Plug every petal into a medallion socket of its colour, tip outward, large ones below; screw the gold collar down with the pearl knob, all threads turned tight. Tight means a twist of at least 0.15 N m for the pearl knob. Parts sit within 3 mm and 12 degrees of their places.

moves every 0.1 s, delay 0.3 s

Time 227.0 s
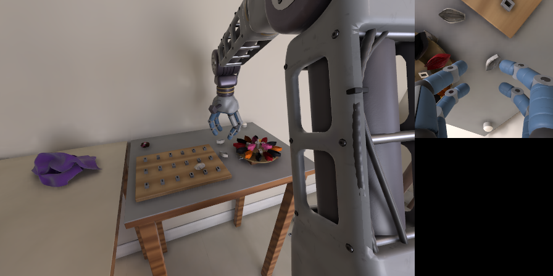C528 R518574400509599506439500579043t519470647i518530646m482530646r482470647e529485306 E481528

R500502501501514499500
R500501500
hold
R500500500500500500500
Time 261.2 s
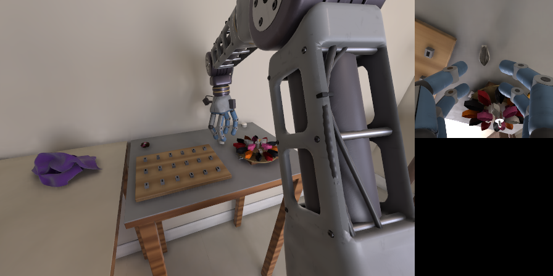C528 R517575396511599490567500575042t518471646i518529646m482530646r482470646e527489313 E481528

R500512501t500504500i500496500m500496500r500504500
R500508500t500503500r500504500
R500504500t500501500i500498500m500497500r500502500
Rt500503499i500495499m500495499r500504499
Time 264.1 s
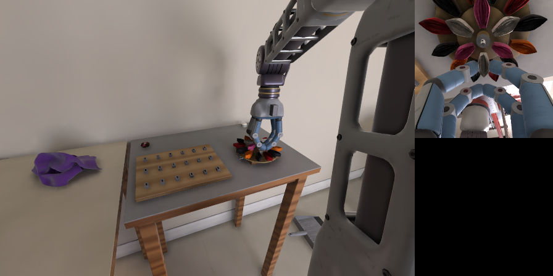C528 R545571369501599483600500506010t518487646i518513646m482503643r482493644e539479291 E481528

hold
R500502500
R501504499500499501500
R501504498
R500504498
R500505499
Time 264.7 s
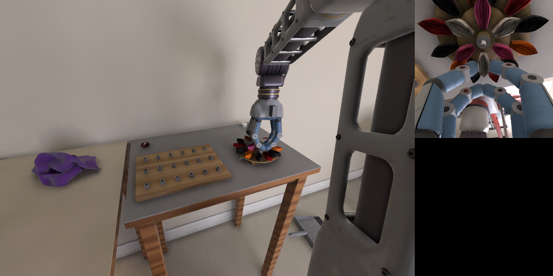C528 R545572370501599483600500506010t518487646i518513646m482503643r482493644e539479291 E481528

R500506500
R500505500
R500503500
hold
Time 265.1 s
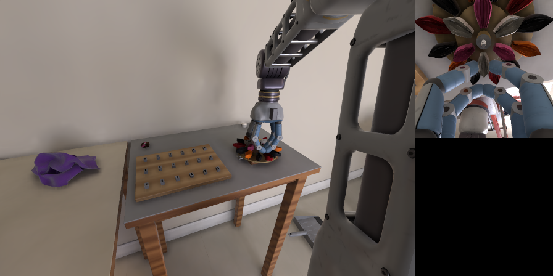C528 R545574369500599483600501507010t518487646i518513646m482503643r482493644e539479291 E481528

hold
Rt500518492i500474487m500481489r500519490
Rt500506498i500490497m500493497r500507497
Rt500499500i500500501m500500501r500500501
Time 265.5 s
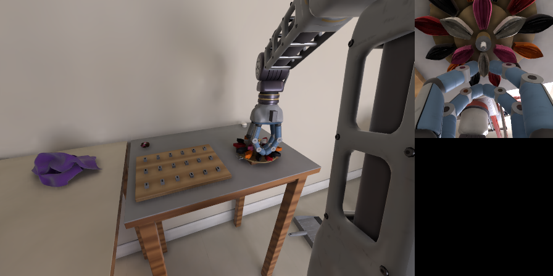C528 R545575369500599483600501507011t518487646i518514646m482503643r482493644e539479291 E481528

Ri500501500m500501500r500499500
Rt500500499
Rt500500499i500501499m500500499r500500499
Rt500498499i500503499m500502499r500498499
R500499500t500496500i500504500m500503500r500497500
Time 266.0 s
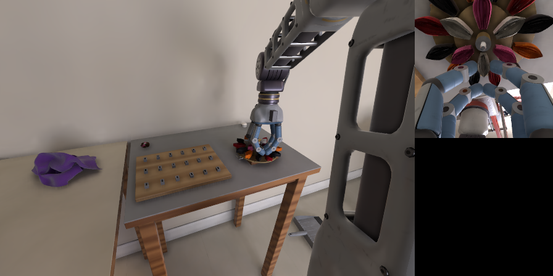C528 R545575369500599483600501507015t518485646i518515647m482505644r482491645e539479291 E481528

R500493500t500497500r500498500
R500486500t500499501m500504501r500497501
R500477500i500500501m500508501r500495501
R500473500i500499500m500508502r500494502
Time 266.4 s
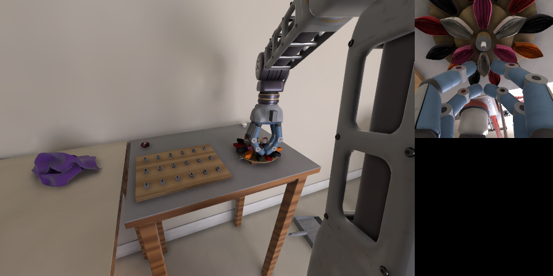C528 R545573369500599483600501507021t518481646i518519646m482508644r482489644e539479291 E481528

R500481500i500499500m500507502
hold
Rm500503501r500498501
hold
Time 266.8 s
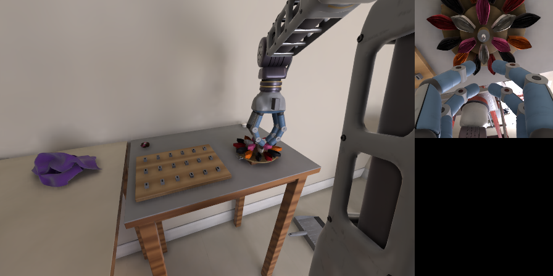C528 R545564369500599483600501507021t518482647i518519647m482516646r482483646e539478288 E481528

Rt500499500
Rt500492503i500508503m500509503r500491503
Rt500474505i500526505m500526505r500474505
Rt500457502i500544502m500544502r500456502
Rt500457498i500546497m500546497r500454497
Ri500533495m500533495r500467495
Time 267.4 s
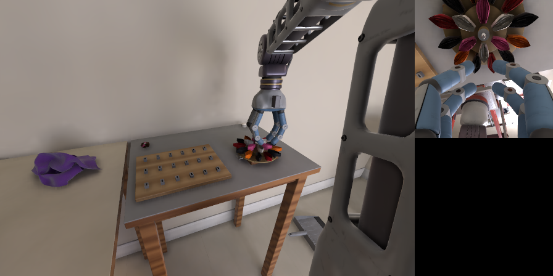C528 R545565369500599483600501507052t518465651i518534651m482533651r482467651e539478289 E481528

Rt500483496
Ri500506498
hold
R500499500500499500500t500506500i500499500m500499500r500501500
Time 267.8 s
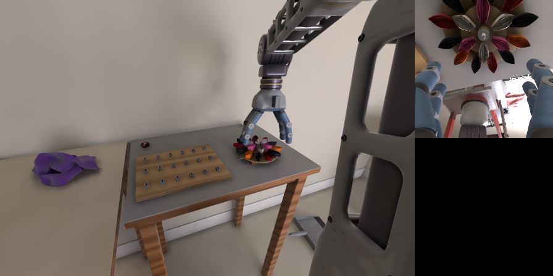C528 R545565369500599483600501507126t518427647i518573647m482573647r482427647e539478289 E481528

R501498504501492500500t500512500i500495500m500495500r500505500
R503497509501482500500t500512500i500492500m500491500r500508500
R505498516502468500500t500510499i500490499m500490499r500510499
R506499522503457500500t500507499i500490499m500490499r500510499
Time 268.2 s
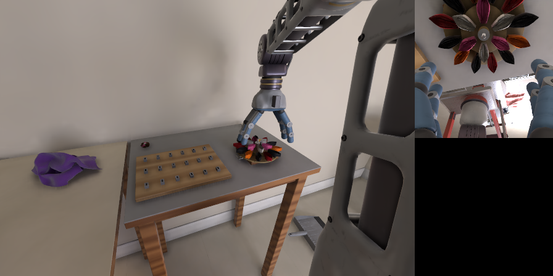C528 R546564370502599484599501515120t518434647i518570647m482570647r482430647e539478289 E481528

R507499525503451501500t500505500i500490500m500490500r500510500
R508499525502449502500t500504500i500490500m500489500r500510500
R509500525502449502500t500504500i500489500m500489500r500511500
R508500525502449502500t500506500i500489500m500488500r500511500
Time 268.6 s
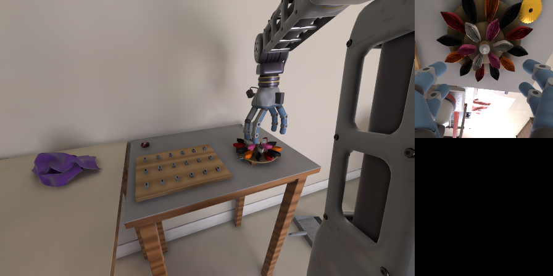C528 R548563378508599490577501564101t518442646i518559647m482559646r482441647e538480293 E481528

R508500525501448503500t500507500i500489496m500488495r500511496
R508500526500448503500t500508500i500488492m500488491r500512491
R509500526500448503500t500508499i500489488m500489487r500512487
R509502526499449503500t500508496i500490488m500495493r500510488
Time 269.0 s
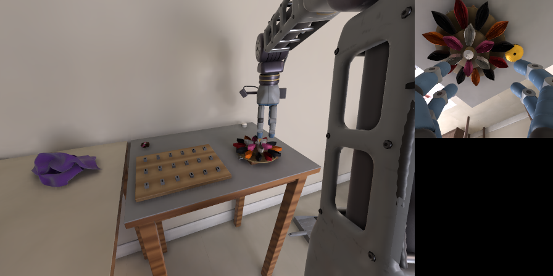C528 R552563389508600498511501599081t518449647i518546646m482544646r482455646e540482298 E481528

R509509525499449502500t500508492i500496493m500497493r500504493
R509519525499451502500t500509489i500497496m500497496r500502497
R506530520498460501500t500509489i500499498r500501499
R504537514498472501500t500503495r500501499
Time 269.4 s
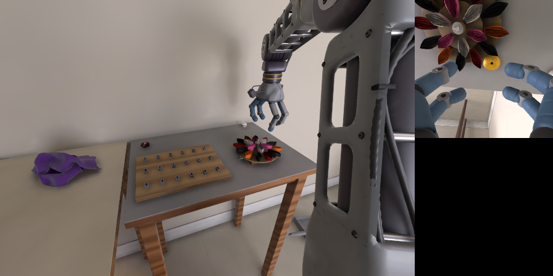C528 R556565400502600501440500580057t518460643i518532633m482534634r482468632e543486307 E481528

R502531507500485500500t500502496
R502521502t500502498
R500510500500499500500t500501501i500497499m500497499r500503499
R500504500t500502502i500493498m500493498r500507498
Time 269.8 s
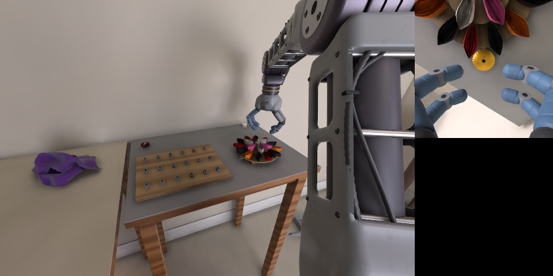C528 R558579407500600500411500546048t518467632i518531631m482531631r482469631e545491317 E481528

Rt500500499i500499500m500500499r500499500
Rt500501498i500502501m500502501
R500501500t500500498m500504501r500496501
R500506500
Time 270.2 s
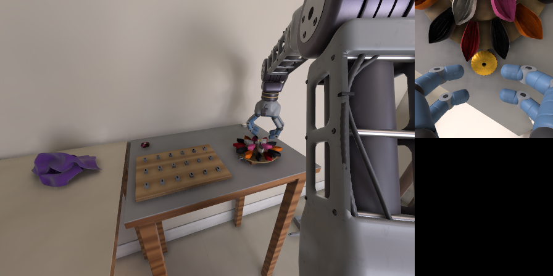C528 R558581407500600500411500546042t518469633i518527630m482527630r482473630e545491317 E481528

R500512499
R499514498
R498513496
R497509494
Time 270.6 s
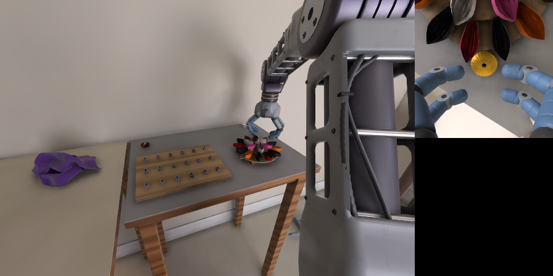C528 R558584407500600500411500546045t518469631i518530631m482531631r482469631e545492318 E481528

R496506492
R497503493
R498502495
R499501498
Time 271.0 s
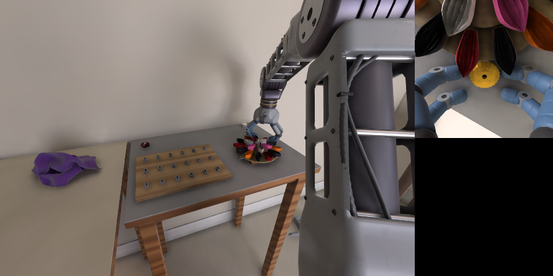C528 R557588404500600500411500546045t518469631i518530631m482531631r482469631e544491317 E481528

R499501499
hold
hold
Ri500498500m500498500r500502500
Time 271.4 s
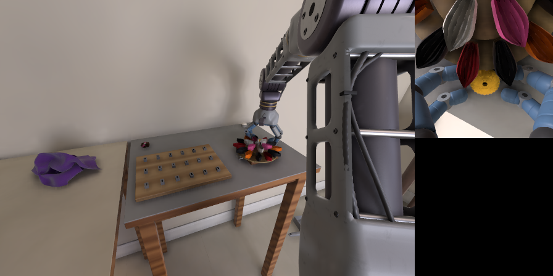C528 R556588403500600500411500546045t518469631i518530631m482531631r482469631e544490316 E481528

Rt500504500i500495500m500495500r500505500
Rt500507500i500491500m500491500r500508500
Rt500510500i500489500m500489500r500511500
Rt500511500i500488500m500489500r500512500
Rt500509500i500489500m500489500r500511500
Rt500507500i500498500m500500499r500500499
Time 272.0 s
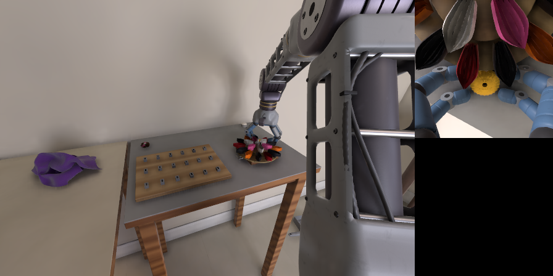C528 R556588403500600500411500546028t518477631i518521631m482522631r482478631e544490316 E481528

Rt500496499i500497498m500497498r500503498
Rt500497497i500493496m500494496r500507496
Rt500497497i500493496m500492497
R500500501m500494498
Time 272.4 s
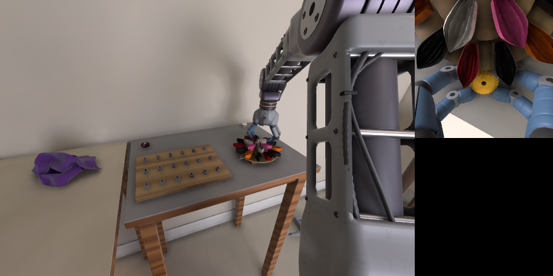C528 R556588403500600500411500546022t518480631i518518632m482520631r482479631e544490316 E481528

R501499503
R503497506i500495498m500497499r500507497
R505494509t500501500i500496498m500498499r500506497
R506492510
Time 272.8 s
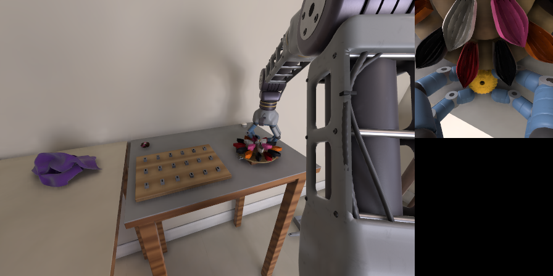C528 R556588404500600500411500546024t518477630i518518631m482517630r482479632e544491317 E481528

R504486507
R500479501
R494468489
R488463476
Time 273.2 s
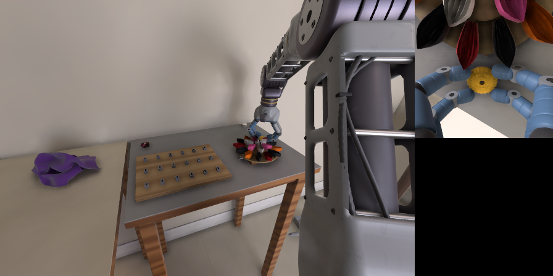C528 R558585407500600500411500546024t518477630i518518631m482517630r482479632e545492319 E481528

R480472461r500507497
R476488452500500500500m500497499
R479497458
R486501472i500495497m500496498
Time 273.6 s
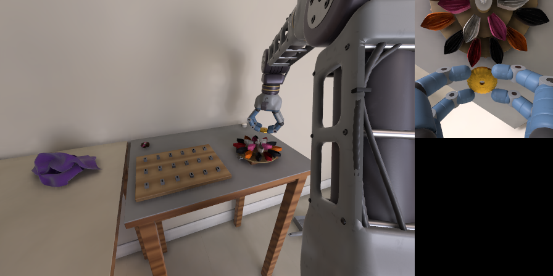C528 R551571395500600500411500546024t518477630i518518631m482517630r482479632e542485307 E481528

R493503487r500508496
hold
R500500500t500502499i500495498
hold
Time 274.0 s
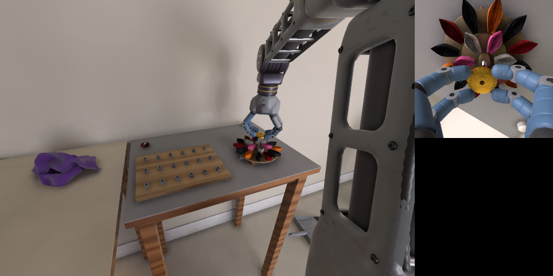C528 R546571385500600500411500546024t518477630i518518631m482517630r482479632e539480295 E481528

R499500499
R496501496
R492501492
R494503494
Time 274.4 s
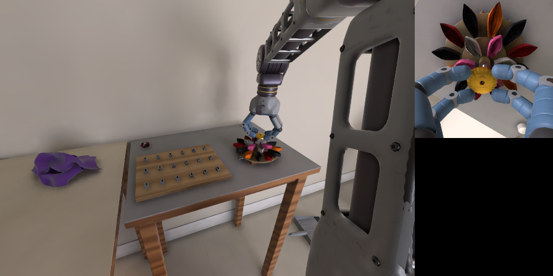C528 R546571384500600500411500546024t518477630i518518631m482518630r482479631e539480295 E481528

R497504498
R500505500
R500505500
R500506500
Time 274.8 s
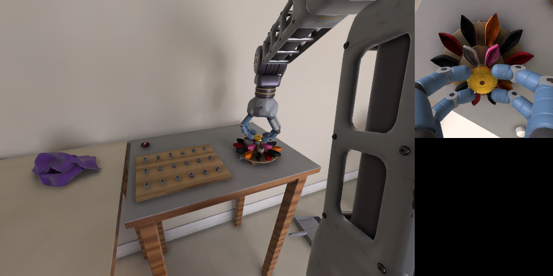C528 R544573382500600500411500546024t518477630i518518631m482518630r482479631e539480293 E481528

R500505500
R500505500
R500504500
R500503500
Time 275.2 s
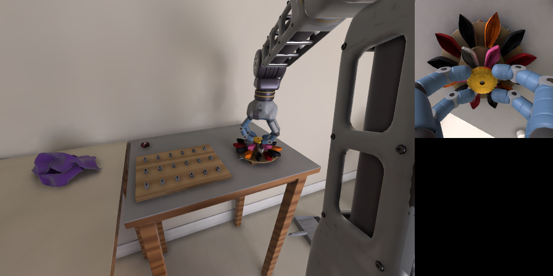C528 R544575382500600500411500546025t518477630i518518631m482517630r482480631e539480294 E481528

R500502500
hold
hold
hold
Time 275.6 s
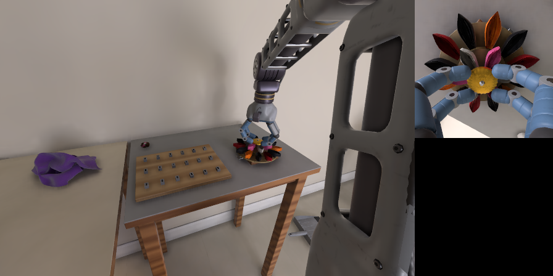C528 R544576382500600500411500546025t518477630i518518631m482517630r482480631e539480294 E481528

Rt500501500i500497499m500498500r500504499
Rt500501500i500499500m500499500r500501500
Rt500499500i500501500m500501500r500499500
hold
Rt500498500i500502500m500502500r500498500
Rt500497500i500506500m500506500r500496500
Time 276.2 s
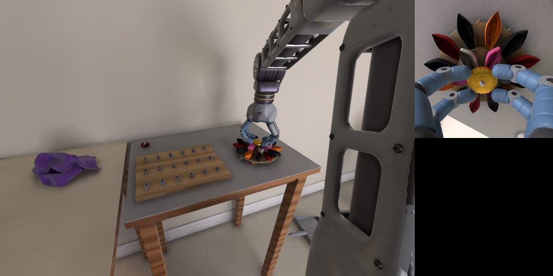C528 R544576382500600500411500546025t518477630i518518631m482518630r482479631e539480294 E481528

Rt500494500i500509499m500509500r500493499
Rt500496500m500508500
hold
R500499500t500500501i500502500
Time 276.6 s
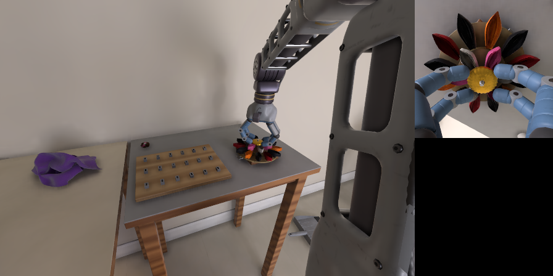C528 R544576382500600500411500546033t518474630i518523631m482523630r482476631e539480294 E481528

R500493500m500501500
R500486500
R500477500
R500473500
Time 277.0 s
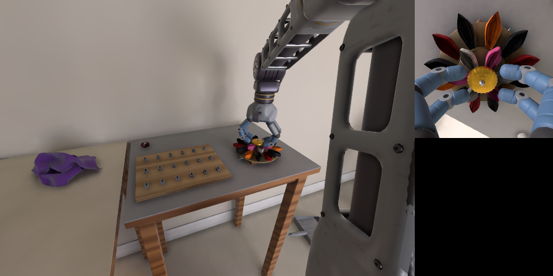C528 R544574382500600500411500546040t518471631i518528630m482528631r482472630e539480294 E481528

R500481500
hold
hold
hold
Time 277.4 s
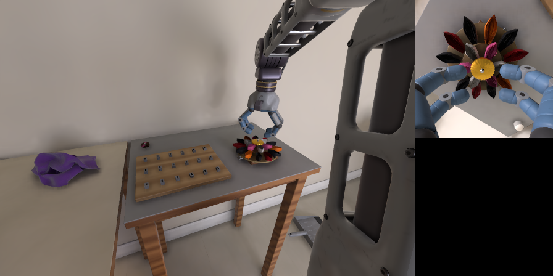C528 R544566382500600500411500546040t518472631i518528630m482528631r482472630e539479291 E481528

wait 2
Rt500495505i500506506m500506506r500495506
Rt500484512i500520514m500520514r500481514
Rt500467516i500535516m500536516r500465516
Rt500465511i500538510m500538510r500462510
Rt500472504
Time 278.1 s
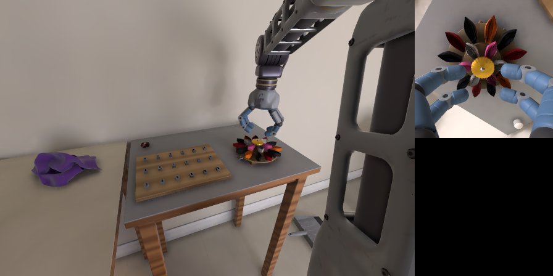C528 R544566382500600500411500546063t518461640i518540641m482540641r482460641e539479291 E481528

Rt500485499i500513499m500512499r500487499
hold
Rr500499500
R500499502t500502500i500499500m500499500r500502500
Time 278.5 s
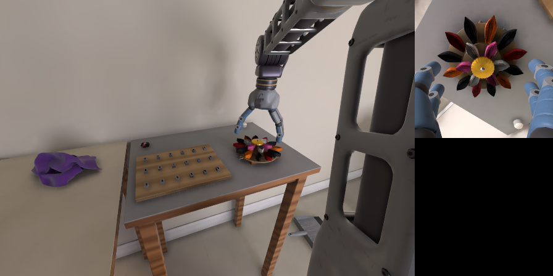C528 R544566382500600500411500546126t518426647i518574647m482573647r482426647e539479291 E481528

R500498512500499500500t500506500i500495500m500495500r500506500
R500497525500497500500t500509500i500491500m500492500r500509500
R501498544500495500500t500510500i500490500m500490500r500510500
R501499560500493500500t500509500i500490500m500490500r500510500
R501502568500492500500t500507500i500490500m500489500r500510500
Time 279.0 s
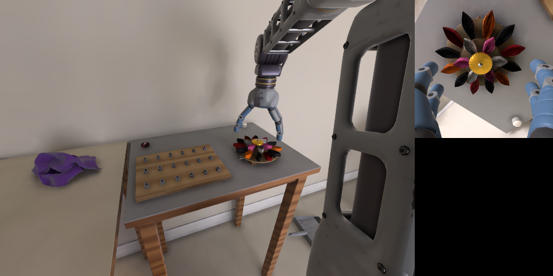C528 R544565390500600500410500543117t518434647i518567647m482567647r482434647e539481296 E481528

R501505570500492500500t500506500i500489500m500489500r500511500
R501516570501492500500t500505500i500489500m500489500r500511500
R501527567501492500500t500506500i500489500m500489500r500511500
R501527552501494500500t500507500i500489500m500489500r500511500
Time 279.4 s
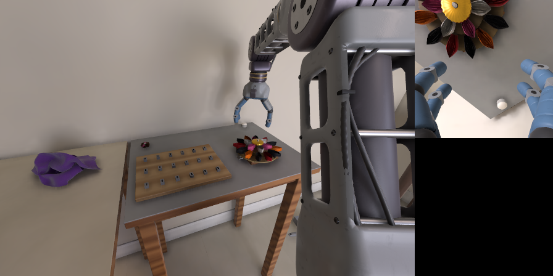C528 R545565415500600499406500534097t518442647i518556647m482555647r482445647e540494321 E481528

R501522535501496500500t500508500i500489500m500489500r500511500
R501510517t500508500i500489500m500489500r500511500
R501504506t500508500i500489500m500488500r500512500
Rt500508500i500488500m500489500r500511500
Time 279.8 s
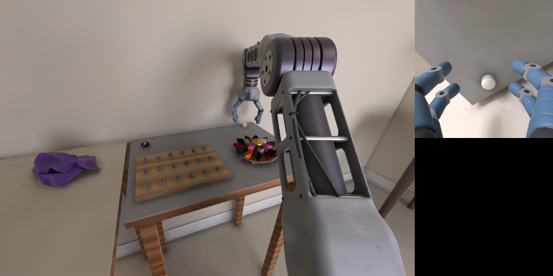C528 R546576438500600500403500525073t518452647i518541647m482541647r482459647e541513343 E481528

R500501500t500508500i500495500m500495500r500505500
Rt500509500i500495500m500496500r500504500
R499504500t500510500
R498509499t500502499i500495499m500495499r500505499
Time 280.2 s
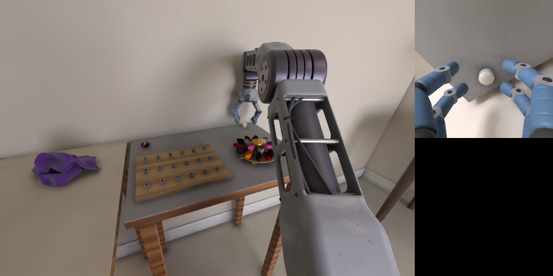C528 R546576439500600500403500525053t518462647i518531647m482530647r482470647e541515344 E481528

R498513499t500505499i500490498m500490498r500510498
R499514500i500500499m500499500r500500499
R499513500i500498500m500498500r500502500
R499510500t500502500i500505501m500505501r500495501
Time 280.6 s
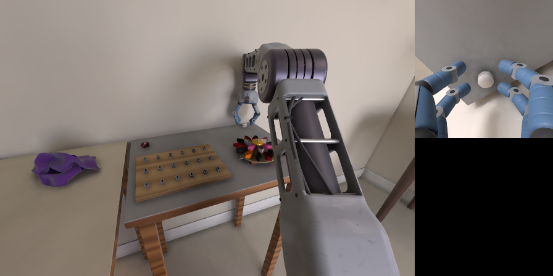C528 R545579439500600500403500525042t518468646i518526646m482526646r482474646e541514344 E481528

R500506500
Rm500503500
Ri500501500
hold
